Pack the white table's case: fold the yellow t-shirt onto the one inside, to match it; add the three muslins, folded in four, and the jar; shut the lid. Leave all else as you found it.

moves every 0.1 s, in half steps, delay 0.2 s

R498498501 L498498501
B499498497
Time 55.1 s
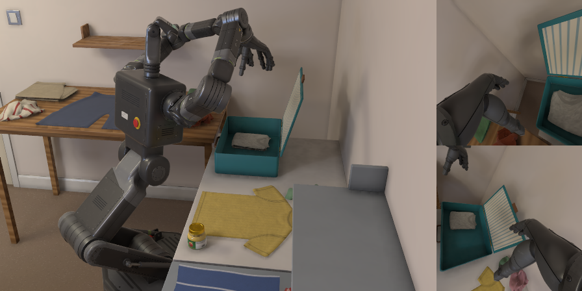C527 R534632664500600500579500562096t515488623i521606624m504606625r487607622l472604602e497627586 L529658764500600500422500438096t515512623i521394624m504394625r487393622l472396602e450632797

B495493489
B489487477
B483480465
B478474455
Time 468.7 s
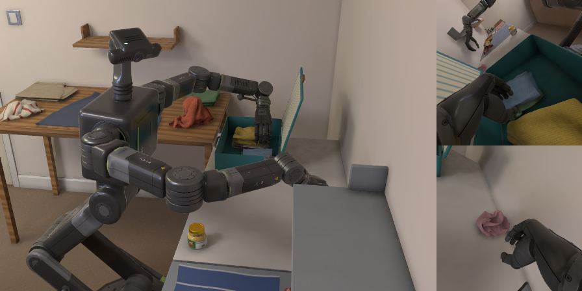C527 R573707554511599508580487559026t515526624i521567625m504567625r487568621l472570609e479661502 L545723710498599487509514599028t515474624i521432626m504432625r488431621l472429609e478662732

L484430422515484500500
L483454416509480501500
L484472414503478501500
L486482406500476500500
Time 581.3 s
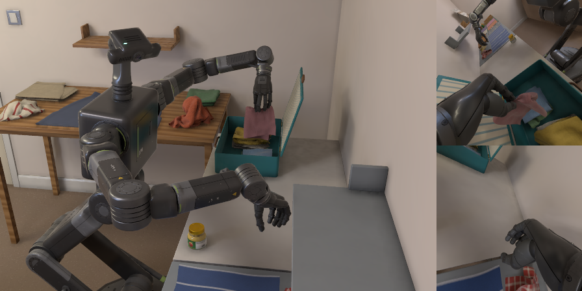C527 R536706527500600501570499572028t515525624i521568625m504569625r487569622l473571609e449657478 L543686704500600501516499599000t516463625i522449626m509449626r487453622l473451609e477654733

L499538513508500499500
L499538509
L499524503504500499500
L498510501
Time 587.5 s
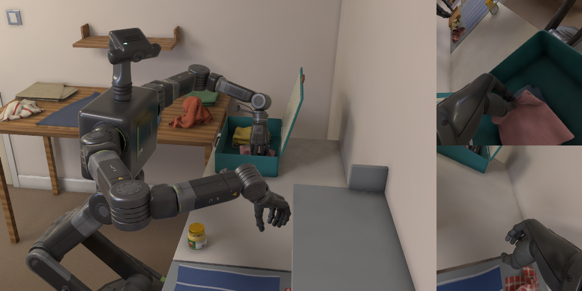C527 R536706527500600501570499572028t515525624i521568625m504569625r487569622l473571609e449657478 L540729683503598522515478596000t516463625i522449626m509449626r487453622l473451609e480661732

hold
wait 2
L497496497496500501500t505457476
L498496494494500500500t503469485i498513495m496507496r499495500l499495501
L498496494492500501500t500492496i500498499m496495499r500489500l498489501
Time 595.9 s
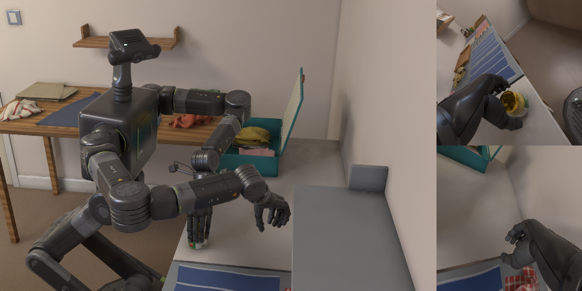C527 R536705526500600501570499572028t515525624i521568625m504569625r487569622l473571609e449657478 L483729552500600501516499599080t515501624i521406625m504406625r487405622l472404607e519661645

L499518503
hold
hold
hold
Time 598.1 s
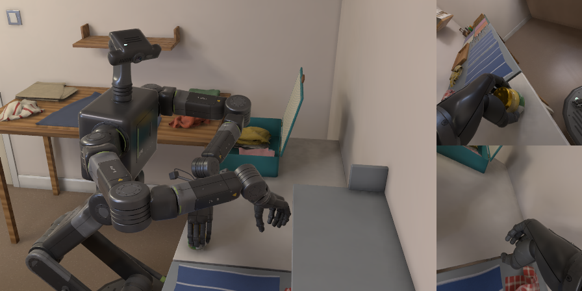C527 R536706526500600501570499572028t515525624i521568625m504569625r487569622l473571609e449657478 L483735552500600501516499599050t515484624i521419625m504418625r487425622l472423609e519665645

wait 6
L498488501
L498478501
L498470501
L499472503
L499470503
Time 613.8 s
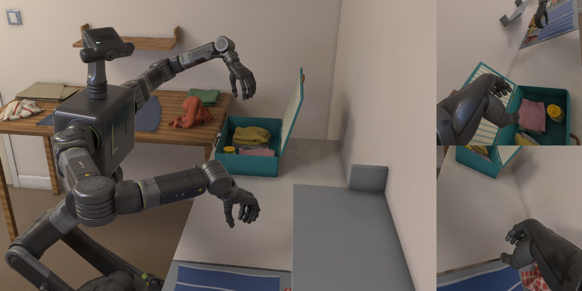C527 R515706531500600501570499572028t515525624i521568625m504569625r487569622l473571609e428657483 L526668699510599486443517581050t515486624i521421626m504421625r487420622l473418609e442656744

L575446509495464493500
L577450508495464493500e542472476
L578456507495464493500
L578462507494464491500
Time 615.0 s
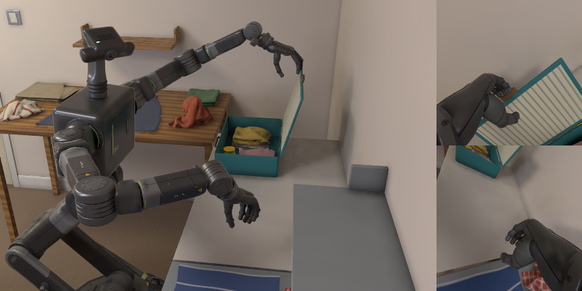C527 R515706531500600501570499572028t515525624i521568625m504569625r487569622l473571609e428657483 L576646704530595492408531523050t515486624i521421626m504421625r487420622l473418609e471642725

L501500502
L496500501502500499500
hold
L503504497t500495500i500505500m500505500r500506500l500505500
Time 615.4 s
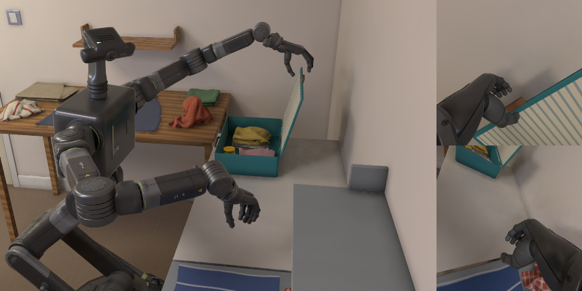C527 R515706531500600501570499572028t515525624i521568625m504569625r487569622l473571609e428657483 L585645703533594494407533515050t515486624i521421626m504421625r487420622l473418609e476639720

L509516496m500510500r500511500l500510500
L509526496t500495500i500505500m500505500r500506500l500505500
L506530500t500496500i500506500m500505500r500505500l500505500
L502530499t500497500
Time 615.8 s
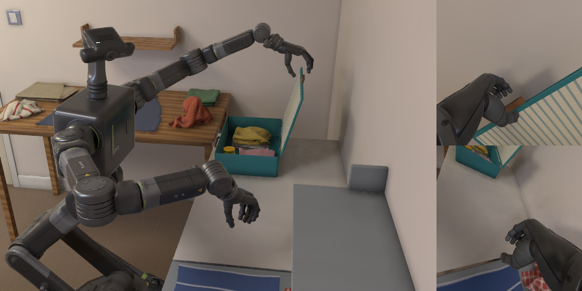C527 R515706531500600501570499572028t515525624i521568625m504569625r487569622l473571609e428657483 L586647703533594495407533515042t515482624i521424626m504426625r487425622l472424609e476640719

L498530501t500497500l500502500
L493530499t501500500m501500500
L489532500t501492499i500505499m500502500
L489526500t500499500i500501500m500500501
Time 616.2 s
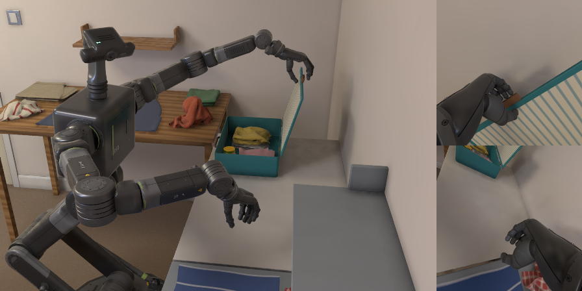C527 R515706531500600501570499572028t515525624i521568625m504569625r487569622l473571609e428657483 L587654703533594495407533515033t515478624i521430626m504431625r487430622l472428609e476643721

Lt500495500i500503500m500501500
Lt499501501i500498500m500499500
hold
Lt500502500
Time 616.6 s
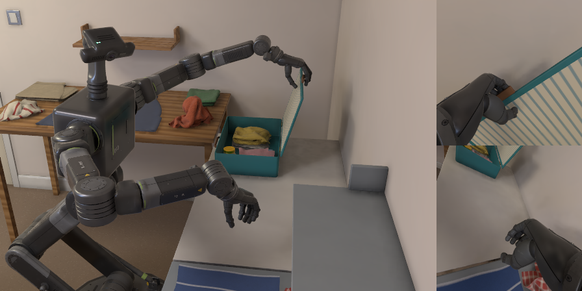C527 R515706531500600501570499572028t515525624i521568625m504569625r487569622l473571609e428657483 L586659704533594495407533515028t515475624i521433625m504431626r487430622l472428609e474646723

hold
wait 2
L496496500
hold
hold
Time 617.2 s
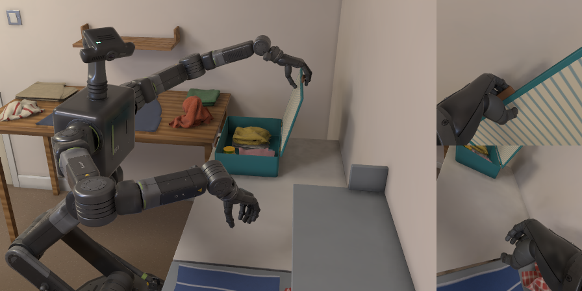C527 R515706531500600501570499572028t515525624i521568625m504569625r487569622l473571609e428657483 L586659703533594495407533515030t515476624i521431625m504431625r487430622l472428609e474646723

hold
L487494501
L477492503499500498500
L467490505
L461488505499500496500
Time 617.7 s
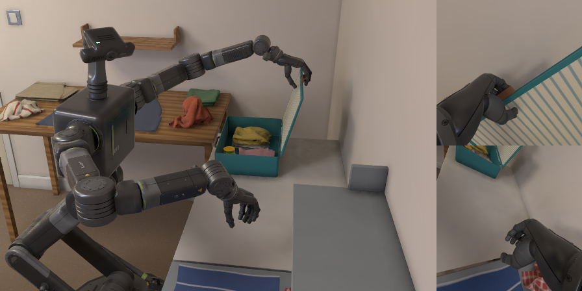C527 R515706531500600501570499572028t515525624i521568625m504569625r487569622l473571609e428657483 L585659704533594495407533515030t515476624i521431625m504431625r487430622l472428609e474646724

L457488505500500496500
L455490505
L453492506499500496500
L451494507499500496500
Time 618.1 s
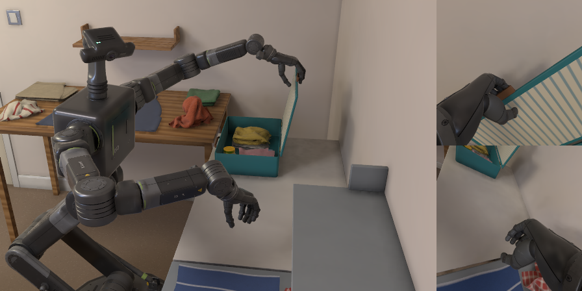C527 R515706531500600501570499572028t515525624i521568625m504569625r487569622l473571609e428657483 L578657705535593494408536514030t515476624i521431625m504431625r487430622l472428609e468647729

L447496508499500496500i500500501
L445496507500500496500
L445498507
L444500505499500496500i500500499
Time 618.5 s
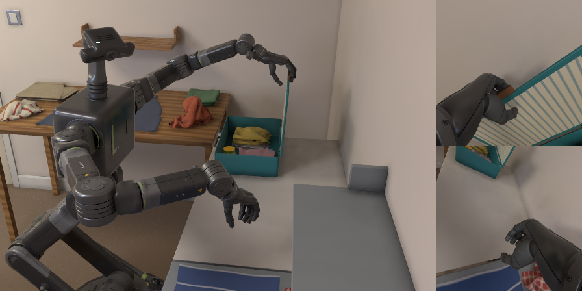C527 R515706531500600501570499572028t515525624i521568625m504569625r487569622l473571609e428657483 L569656706538593494409538514030t515476624i521431625m504431625r487430622l472428609e460650735

L445504507499500496500
L443506508499500496500
L443508508500502496500
L445510507500502496500
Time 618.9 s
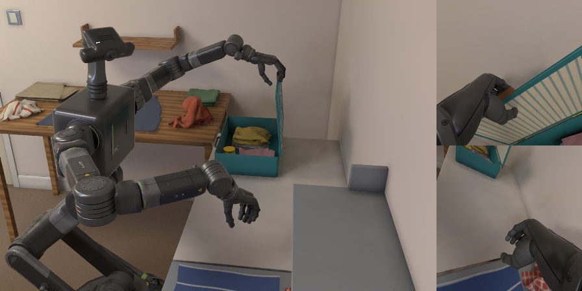C527 R515706531500600501570499572028t515525624i521568625m504569625r487569622l473571609e428657483 L559657708540591494410541514030t515476624i521431625m504431625r487430622l472428609e450653740

L445514507499500496500
L447516506499500496500
L448516506499500496500
L453516506500500496500e451522511
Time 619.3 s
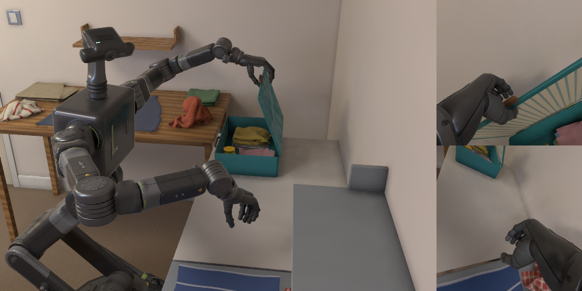C527 R515706531500600501570499572028t515525624i521568625m504569625r487569622l473571609e428657483 L548659709543590493411544514031t515476624i521431625m504431625r487430622l472428609e440657744

Re500506500 L457518505499500496500e455524507
L463518504
L468512502499502496500t500499500
L471516503
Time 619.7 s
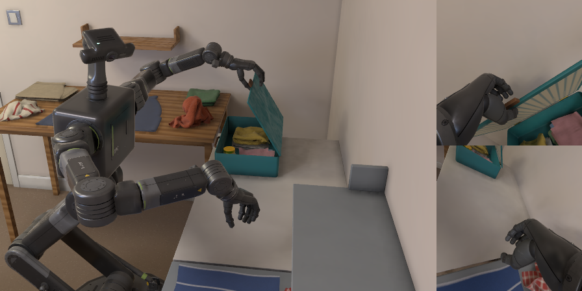C527 R514706531500600501570500572028t515525624i521568625m504569625r487569622l473571609e428658483 L539663711546589493412546514031t515476624i521431625m504431625r487430622l472428609e429661747

L481510501
Lt499498500
hold
hold
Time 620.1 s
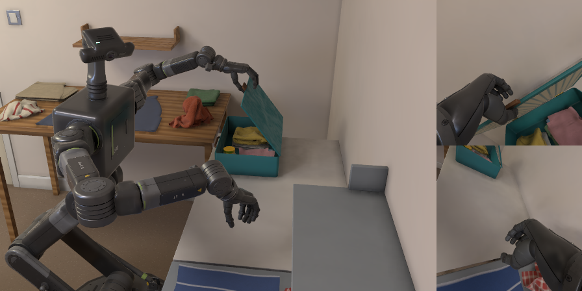C527 R514705531500600501570499572028t515525624i521568625m504569625r487569622l473571609e428658483 L534666712547588492413548514031t515477624i521431625m504431625r487430622l472428609e423663747

Lt500497500
hold
L501498497
hold
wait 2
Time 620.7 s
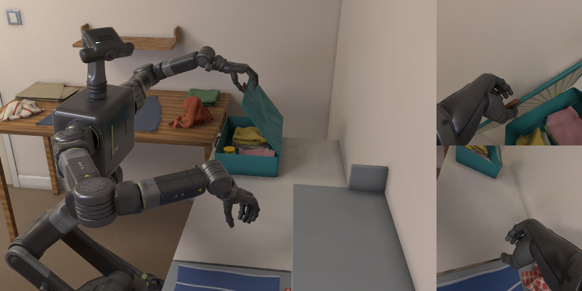C527 R514705532500600501570499572028t515525624i521568625m504569625r487569622l473571609e428658483 L534666712547588492413548514030t515475625i521431625m504431625r487430622l472428609e423663747

L489504500500500496500
L477512503500500494500
L467520505500498494500
L463524504498500494500
L461528505498500494500t500499499
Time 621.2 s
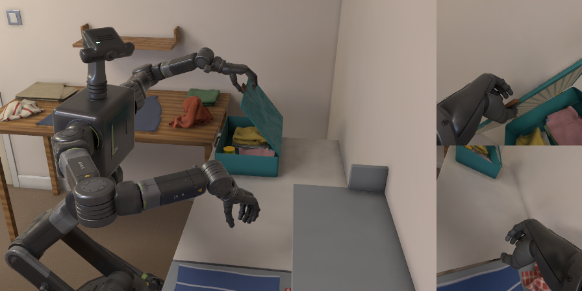C527 R515706531500600501570499572028t515525624i521568625m504569625r487569622l473571609e428658483 L532668712549587492414549514029t515475625i521431625m504431625r487430622l472428609e420664747

L459534506500500496500e448522493
Re500494500 L458536504500500496500e445526492
L460540503500500496500t501499500
L463538504498500494500
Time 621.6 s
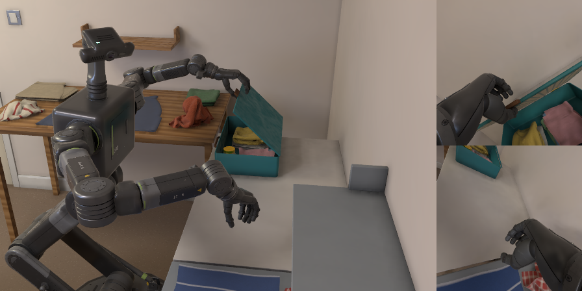C527 R514705532500600501570499572028t515525624i521568625m504569625r487569622l473571609e428658483 L525673713552585492416553513030t515475624i521431625m504431625r487430622l472428609e410668747

L465542505499500496500t501499500
L467544505499500496500
L468544502500500496500e455516484
L471546503500500494500e454520482
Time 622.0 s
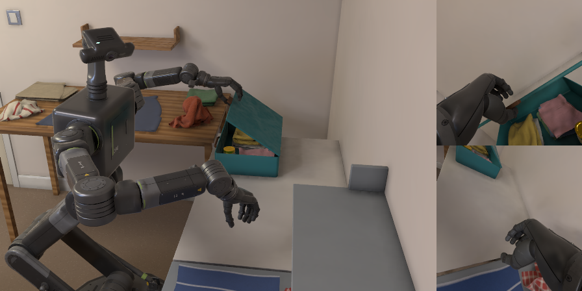C527 R514705532500600501570499572028t515525624i521568625m504569625r487569622l473571609e428657483 L518681714555583491418556513030t516475624i521431625m504431625r487430622l472428609e399672744

L473546502e456518483
L475546503499500496500t499500500e465512484
L479546502499500496500e468514485
L483544500500500496500e475512486
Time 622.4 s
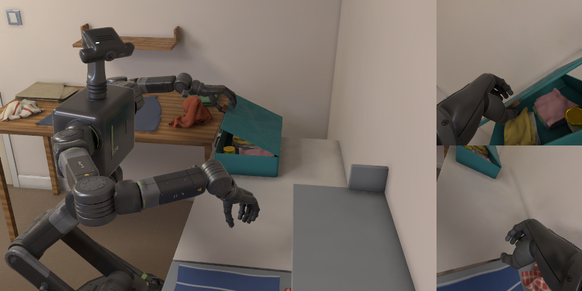C527 R514705531500600501570499572028t515525624i521568625m504569625r487569622l473571609e428656483 L512691715558581491420559512030t516475624i521431625m504431625r487430622l472428609e390675741

L485542500500500496500e478510487
L487540501t500499500e484504492
L488536503499500498500e485508491
L492532501499502498500t500498500e491508493
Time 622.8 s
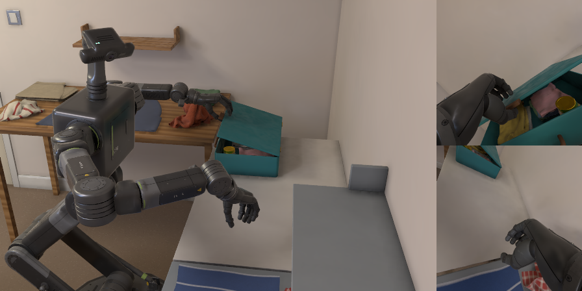C527 R514705531500600501570499572028t515525624i521568625m504569625r487569622l473571609e428657483 L509700716560579491422561512031t515476624i521431625m504431625r487430622l472428609e384678738

L494528500499500496500e489508494
L496520500e494502496
L496518500499500498500e492504497
Le497506497
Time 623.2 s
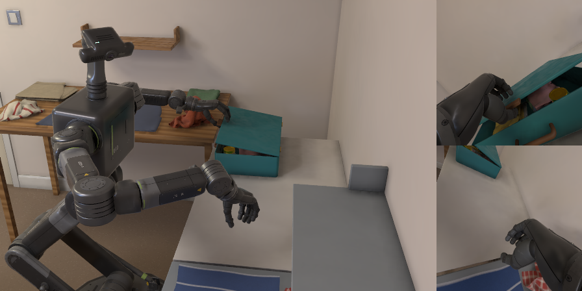C527 R514705531500600501570499572028t515525624i521568625m504569625r487569622l473571609e428656483 L507706716562578490423563512031t515476625i521431625m504431625r487430622l472428609e382679736

L499504498
hold
hold
hold
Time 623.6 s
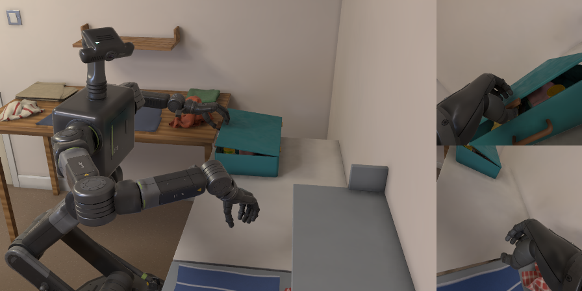C527 R514705532500600501570499572028t515525624i521568625m504569625r487569622l473571609e428656483 L506709716563577490424564512030t515476625i521431625m504431625r487430622l472428609e381680736

L502504499501500497500
L502510499
L500516500499500496500
L499518498t501498499
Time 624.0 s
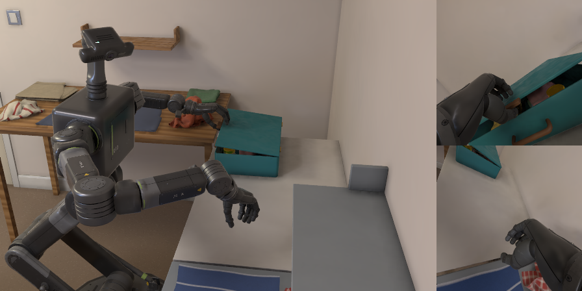C527 R514705531500600501570499572028t515525624i521568625m504569625r487569622l473571609e428657483 L506710716564577490424564512030t515476625i521431625m504431625r487430622l472428609e381681736

L499518498499500498500
L501516497501500497500
L500516500
L500514500
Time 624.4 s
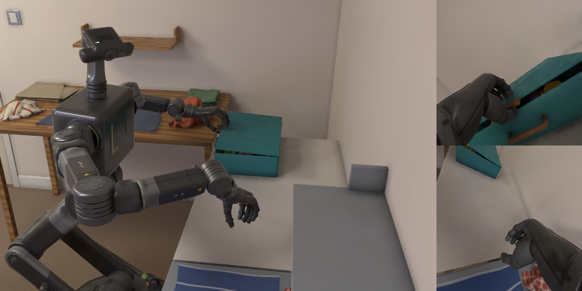C527 R514705532500600501570499572028t515525624i521568625m504569625r487569622l473571609e428657483 L506713716565575490426566511030t515476624i521431625m504431625r487430622l472428609e381682735

L499512498499500498500t500498500
L501512497
L500510500
L500510500499500498500
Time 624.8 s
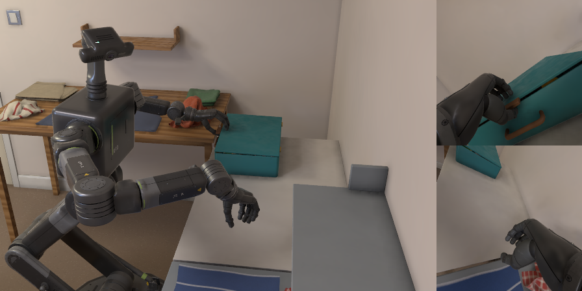C527 R514705531500600501570499572028t515525624i521568625m504569625r487569622l473571609e428657483 L506716716566574489427567511030t515476624i521431625m504431625r487430622l472428609e381683735

L500508500
L501508497t500499500
L501508497t500501500
L502508499501500502500m500501500
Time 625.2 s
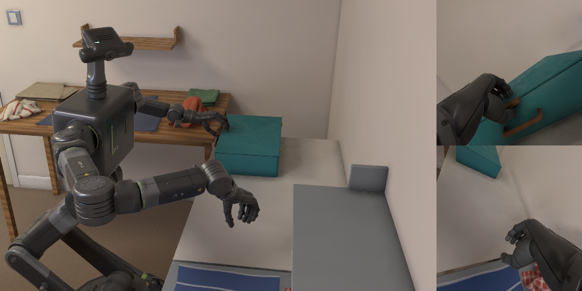C527 R514705531500600501570499572028t515525624i521568625m504569625r487569622l473571609e428657483 L506718716567573489428568511029t515474624i521431625m504430625r487430622l472428609e382683735

L500508500
L502508499t500497500i500501500r500504500l500504500
Lt500493499i500503500
L502508499
Lr500502499
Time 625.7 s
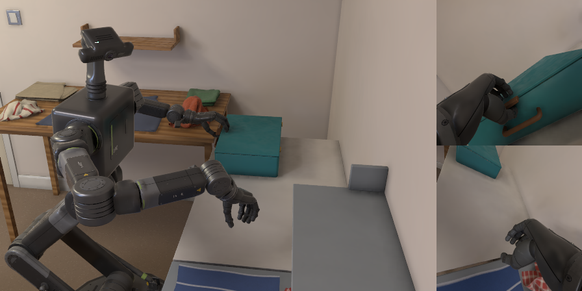C527 R514705531500600501570499572028t515525624i521568625m504569625r487569622l473571609e428657483 L506719716568573490428568512030t515475624i521430625m504428625r487431622l472429609e381684735

Ll500501500
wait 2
Rt500495500i500506500m500505500r500506500l500506500 L500504500t500501500i500499500m500499500r500498501l500497500
Rt500489500i500511500m500511500r500511500l500510500 L498500501t500517503i500485502m500486502r501490502l500486500
Rt500484500i500515500m500515500r500513500l500515500 L494498500t500530502i500472501m500477502r499470502l497470497
Rt500483500i500516500m500517500r500515500l501513500 L487494501500500504500t500533499i500470498m500473500r500465499l500472495
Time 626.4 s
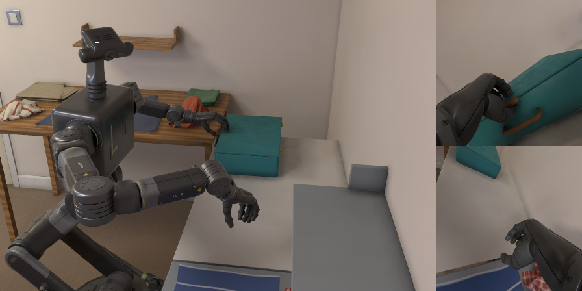C527 R514705531500600501570499572034t515523625i521572625m504572625r487572622l473574609e428657483 L505719716567573490428568512029t515472624i521429626m504427626r487431622l472430609e381684735

Rt500482500i500517500m500517500r500518500l501512498 L481492501t500525497i500482497m500479498l501482493
Rt500482499i500517500m500517500r500518500l500511496 L479490502502500506500i500491498r501488497l502491495
Rt500484498i500515499m500516500r500514500l499514493 L482486503502500506500l500495497
Rr500508500l499510495 L484478502502500510500l500499500
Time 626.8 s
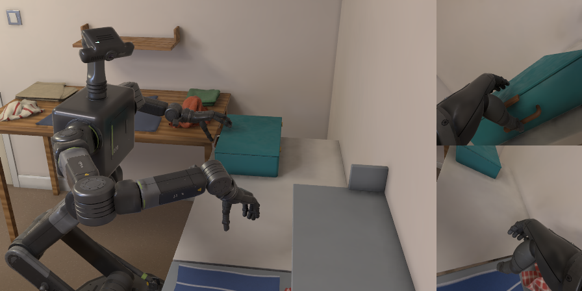C527 R514705531500600501570499572078t515500625i521594625m504593625r487593622l473592608e428657483 L503718716566575490426566511096t515510624i521396625m504396626r487396622l472399604e380680735

Rr500506500l499506497 L486464502502500514500l500500501
L488448498503500518500l500499500
L490430497503500523500
L492416497505500528500
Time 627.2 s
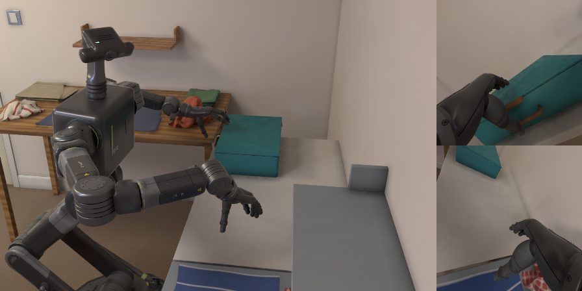C527 R514705532500600501570499572096t515488623i521606624m504606625r487606622l472604602e428657483 L499713717560580491421560512096t515512623i521396625m504394626r488393621l472396603e377673735

L487404494505500533500
L484398492505500535500
L477398492506500532500e501426493
L471404492506500530500e499460492
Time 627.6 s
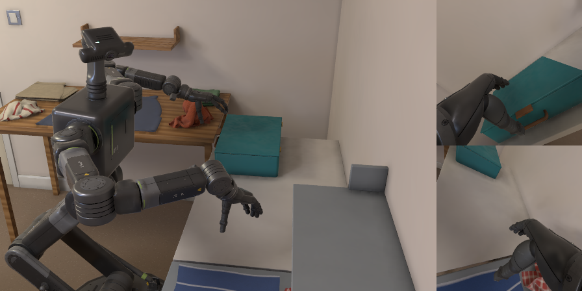C527 R514705532500600501570499572096t515488623i521606624m504606625r487607622l472604602e428657483 L496697717543590493411543513096t515512623i521396625m504394626r488393621l472395602e378655737

L470422495503500525500e500476494
L475438497502500521500
L486464497501502513500
hold
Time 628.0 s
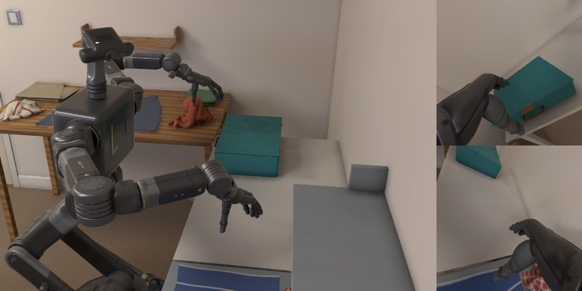C527 R514705531500600501570499572096t515488623i521606624m504606625r487607622l472604602e428657483 L490680716524597496404525515096t515512623i521396625m504394626r488393621l472395602e379643736

L502498499501500502500
hold
hold
hold
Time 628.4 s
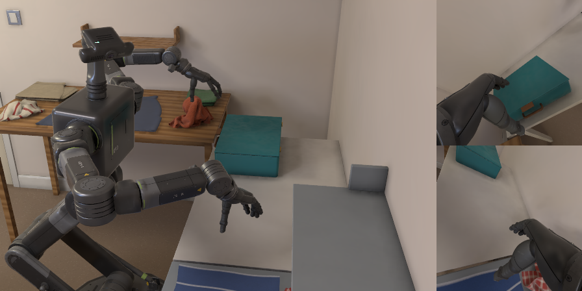C527 R514705531500600501570499572096t515488623i521606624m504606625r487607622l472604602e428657483 L488677716520598497403520515096t515512623i521396625m504394626r488393621l472395602e379642736

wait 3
R502500499 L501500497
R503502497
hold
hold
R500498500
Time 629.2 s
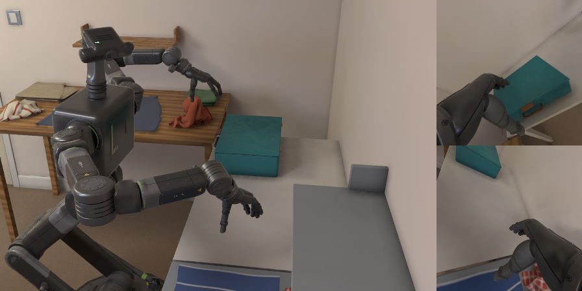C527 R515706531500600501570499572096t515488623i521606624m504606625r487607622l472604602e428657483 L488678715520598497403521515096t515512623i521396625m504394626r488393621l472395602e379641736

hold
hold
hold
hold
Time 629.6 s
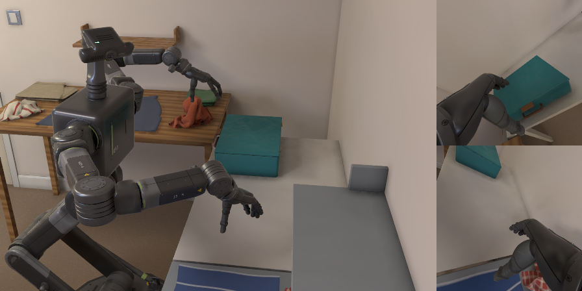C527 R514706531500600501570499572096t515488623i521606624m504606625r487607622l472604602e428657483 L489678715520598497403521515096t515512623i521396625m504394626r488393621l472395602e379641736

hold
hold
hold
